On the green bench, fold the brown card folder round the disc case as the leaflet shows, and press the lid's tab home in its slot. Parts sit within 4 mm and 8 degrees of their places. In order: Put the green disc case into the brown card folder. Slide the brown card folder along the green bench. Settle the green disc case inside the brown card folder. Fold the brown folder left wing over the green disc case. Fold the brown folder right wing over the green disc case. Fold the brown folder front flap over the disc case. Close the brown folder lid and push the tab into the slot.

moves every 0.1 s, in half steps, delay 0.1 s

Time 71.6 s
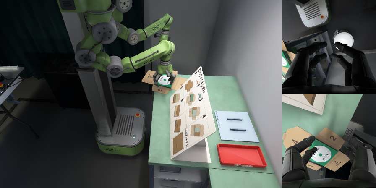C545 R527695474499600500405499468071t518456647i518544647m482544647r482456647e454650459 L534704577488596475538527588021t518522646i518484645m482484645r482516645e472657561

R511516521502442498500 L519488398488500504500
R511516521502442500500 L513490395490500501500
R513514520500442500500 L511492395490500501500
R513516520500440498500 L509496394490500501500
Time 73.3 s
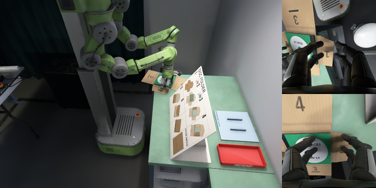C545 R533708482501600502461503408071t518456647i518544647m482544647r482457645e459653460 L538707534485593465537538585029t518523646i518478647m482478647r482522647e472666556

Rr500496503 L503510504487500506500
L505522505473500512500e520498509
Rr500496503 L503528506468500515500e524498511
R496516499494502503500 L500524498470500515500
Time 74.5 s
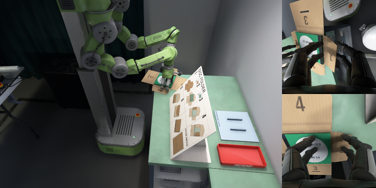C545 R533708482501600503461503408072t518456647i518544647m482544647r482458647e459653460 L535705528483590460536543583030t518524646i518478647m482478647r482523647e471666555

Rr500491502 L485476466518500485500
L485482464509500491500
Rr500491501 L485488466503500492500
Rr500491501 L483492464503500492500
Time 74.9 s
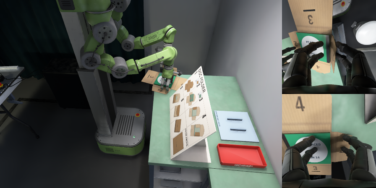C545 R533708482501600503461503408072t518456647i518544647m482544647r482457647e459653460 L532701521492595469540531586030t518523647i518478647m482478647r482524647e466667555

L483496464503500492500r500498499
Rr500490501 L485498464503500493500
L487504470503498493500t500499500
L491510477503498495500t500498500
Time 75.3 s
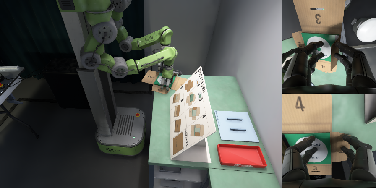C545 R533708482501600503461503408072t518456647i518544647m482544647r482457646e459653460 L529700514498596472541526588032t518525647i518478647m482478647r482523646e463669555

L494514485503500495500
Rr500489501 L496516488504500497500t500496499
L497516492t500495499r500500501
L499516496502500500500t500495499
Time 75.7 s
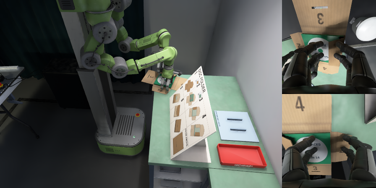C545 R533708482501600503461503408072t518456647i518544647m482544647r482457646e459653460 L528703512500597475541523588030t519523647i518478647m482478647r482522646e462670555

Rr500489501 L500514500504500499500r500501500
L500512500
Le491488505
Rr500489501 L500506502t500501501
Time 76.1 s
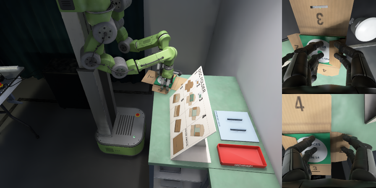C545 R533708482501600503461503408072t518456647i518544647m482544647r482456646e459653460 L528705511501597477541520589026t519520646i518478647m482478647r482523646e462670555

Lt500502501
Lt500503501
Lt500504501
R495506497502502500500 Lt500505501
R495496493510502497500 L500506500502500500500t500505502
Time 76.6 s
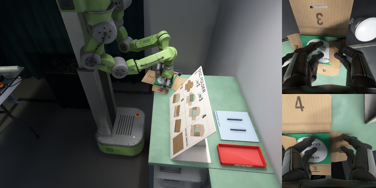C545 R533708482501600504460504408072t518456647i518544647m482544647r482454647e458653460 L528705512501597477541520589026t519519645i518478647m482478647r482523646e461669555

R495488481517502491500 L500508498514498498500t500506502
R495480464524500486500r500504500 L499510494526498498500t499507502
R491484453530500485500r500509500 L497512492532498497500t499508503
R491488453530500487500r500509499 L497514492532498497500t499509503
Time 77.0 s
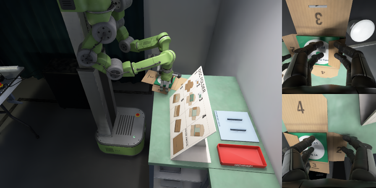C545 R532705476509597521462523411072t518456647i518544647m482544647r482450647e450654458 L528706511502600493540506591026t518520645i518478647m482478647r482523646e464668553

R493500467525500490500 L497514494528500498500t500509503
R497510482517502491500 L498516498520500497500t500509503
R502516500r500501500 L499516504510500499500
R505516509 L499518506
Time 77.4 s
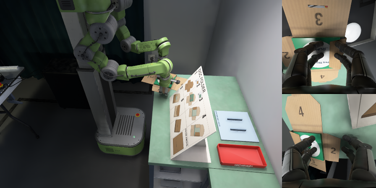C545 R531706472515593534463537415072t518456647i518544647m482544647r482456646e446656458 L528707510504600508539491591029t518523647i518478646m482478646r482523646e467666550

R506512513500500500500 L499518508t500507502
R504508514 Li500498501m500499501
R504508516 Lm500498501
R506508515m500501500
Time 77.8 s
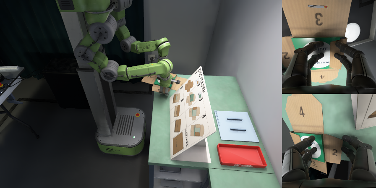C545 R532706474515593534463537415072t518456647i518543647m482544646r482456647e447656458 L528707510504600508540491591030t518524647i518478646m482478646r482523646e467666550

Ri500501500 Lt500505502
R503506508 Li500497501
R503502506 Lm500497501
R501498506m500497501 Lt500504501
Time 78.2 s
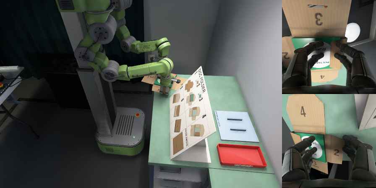C545 R533706475515593533463536415072t518456647i518544647m482547646r482456647e448656458 L528707510504600508540491591030t518525647i518478646m482478646r482523646e467666550

R501492506m500496501 Li500497501
R501488504m500495501 Lt500503501m500497501
R503484506m500493501 Li500496501
R505480507 Lm500496501
